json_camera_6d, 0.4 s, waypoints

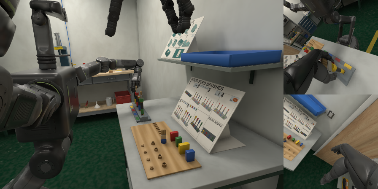R 6 -114 265, 7 96 28, 98 -12 18, 96, tips 15 -12 123, 21 106 124, 4 106 125, -13 107 122, -28 104 102. L -55 -34 1255, 6 96 28, 27 -29 92, 38, tips 15 -20 125, 24 -73 126, 6 -73 125, -10 -40 65, -22 -40 58. Base. Camera 462, -7 -96 -28
{"right": {"position": [0.006, -0.114, 0.265], "rotation": [-0.207, -0.259, 0.943, 0.976, -0.120, 0.181], "gripper": 0.096, "thumb": [0.015, -0.012, 0.123], "index": [0.021, 0.106, 0.124], "middle": [0.004, 0.106, 0.125], "ring": [-0.013, 0.107, 0.122], "little": [-0.028, 0.104, 0.102]}, "left": {"position": [-0.055, -0.034, 1.255], "rotation": [-0.962, -0.017, 0.273, 0.266, -0.290, 0.919], "gripper": 0.038, "thumb": [0.015, -0.020, 0.125], "index": [0.024, -0.073, 0.126], "middle": [0.006, -0.073, 0.125], "ring": [-0.010, -0.040, 0.065], "little": [-0.022, -0.040, 0.058]}, "base": [0.000, 0.000, 0.000]}

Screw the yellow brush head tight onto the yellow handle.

{"right": {"position": [0.005, -0.115, 0.266], "rotation": [-0.207, -0.260, 0.943, 0.976, -0.121, 0.181], "gripper": 0.096, "thumb": [0.015, -0.012, 0.123], "index": [0.021, 0.106, 0.124], "middle": [0.004, 0.106, 0.125], "ring": [-0.013, 0.107, 0.122], "little": [-0.028, 0.104, 0.102]}, "left": {"position": [-0.056, -0.034, 1.255], "rotation": [-0.821, 0.207, -0.532, -0.567, -0.194, 0.800], "gripper": 0.038, "thumb": [0.015, -0.020, 0.125], "index": [0.024, -0.072, 0.126], "middle": [0.006, -0.073, 0.125], "ring": [-0.010, -0.040, 0.065], "little": [-0.021, -0.040, 0.059]}, "base": [0.000, 0.000, 0.000]}
